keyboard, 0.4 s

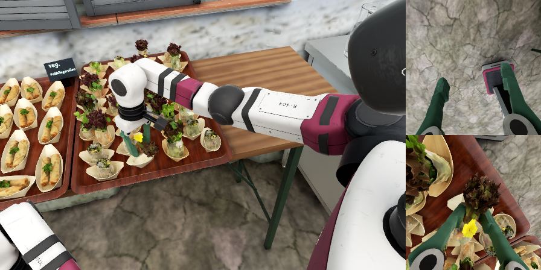R -189 572 551, -3 100 -5, -65 -5 -75, 25. L -350 630 198, 0 100 0, 50 0 86, 100. Camera 636, -1 69 72, 100 2 0

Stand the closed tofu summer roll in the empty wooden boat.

R> f30 x3
